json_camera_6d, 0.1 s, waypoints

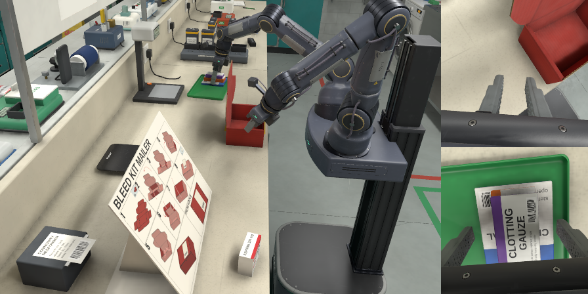R -24 -342 2016, -23 82 52, 21 -48 85, 110. L 103 -69 1336, -37 45 81, 68 -46 56, 29. Base. Camera 744, 3 -87 -50
{"right": {"position": [-0.024, -0.342, 2.016], "rotation": [-0.951, -0.302, 0.060, 0.207, -0.483, 0.851], "gripper": 0.110}, "left": {"position": [0.103, -0.069, 1.336], "rotation": [-0.629, -0.765, 0.137, 0.685, -0.462, 0.563], "gripper": 0.029}, "base": [0.000, 0.000, 0.000]}

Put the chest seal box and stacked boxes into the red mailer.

{"right": {"position": [-0.026, -0.335, 2.021], "rotation": [-0.952, -0.302, 0.060, 0.208, -0.486, 0.849], "gripper": 0.107}, "left": {"position": [0.103, -0.069, 1.336], "rotation": [-0.635, -0.761, 0.134, 0.677, -0.464, 0.571], "gripper": 0.029}, "base": [-0.001, 0.000, 0.000]}
